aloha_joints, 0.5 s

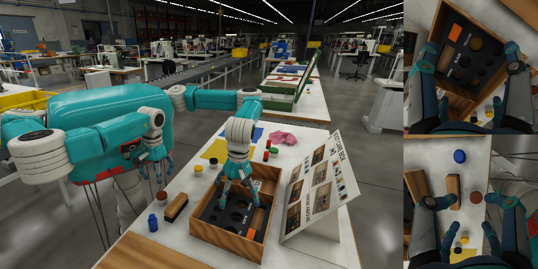R joints 98 15 -73 110 95 -87 -48, 259 52 170, 0 1 -100, -96 30 0, 62, tips 0 -37 123, 38 0 123, 0 38 123, -38 0 123. L joints 83 53 -71 95 -87 91 -18, 492 209 170, 1 1 -100, 23 -97 -1, 126, tips 0 73 123, 72 0 123, 0 -73 123, -73 0 123. Torso joints 446. Base. Camera 841 -176 616, -73 53 -43, 59 81 -1
[1.452, 0.926, -1.233, 1.652, -1.519, 1.581, -0.314, 1.00, 0.000, 0.073, 0.123, 0.072, 0.000, 0.123, 0.000, -0.073, 0.123, -0.073, 0.000, 0.123, 1.712, 0.261, -1.281, 1.928, 1.657, -1.516, -0.837, 0.49, 0.000, -0.037, 0.123, 0.038, 0.000, 0.123, 0.000, 0.038, 0.123, -0.038, 0.000, 0.123, 0.446, 0.000, 0.000, 0.000]

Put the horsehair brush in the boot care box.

[1.455, 0.974, -1.222, 1.793, -1.496, 1.588, -0.022, 1.00, 0.000, 0.072, 0.123, 0.072, 0.000, 0.124, 0.000, -0.073, 0.123, -0.073, 0.000, 0.124, 1.666, 0.159, -1.399, 1.916, 1.547, -1.425, -0.762, 0.49, 0.000, -0.038, 0.123, 0.038, 0.000, 0.123, 0.000, 0.038, 0.123, -0.038, 0.000, 0.123, 0.446, 0.000, 0.000, 0.000]
